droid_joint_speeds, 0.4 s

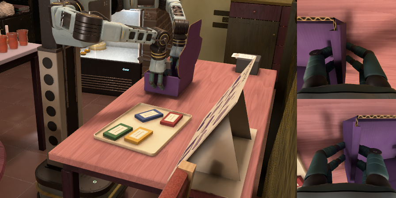R joints 93 43 -104 105 94 -69 -29, 458 -117 823, 0 18 -98, 1 98 17, 3, tips 18 -8 127, 19 11 126, -19 12 126, -19 -8 127. L joints 94 39 -107 103 93 -71 -28, 459 116 808, -1 -9 -100, 1 100 -9, 3, tips 19 3 128, 19 -16 127, -19 -16 127, -19 3 128. Torso joints 610. Base. Camera 923 -1469 1366, -33 86 -39, 93 37 3

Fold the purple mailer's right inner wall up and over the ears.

[0.07, -0.22, -0.13, -0.15, -0.03, -0.08, 0.06, 1.00, 0.000, 0.000, 0.000, 0.000, 0.000, 0.000, 0.000, 0.002, 0.002, 0.000, 0.001, -0.003, -0.03, -0.10, -0.02, -0.12, -0.03, -0.03, -0.01, 1.00, 0.000, 0.000, 0.000, 0.000, 0.000, 0.000, 0.000, 0.000, 0.000, 0.000, 0.000, 0.000, -0.001, 0.000, 0.000, 0.000]
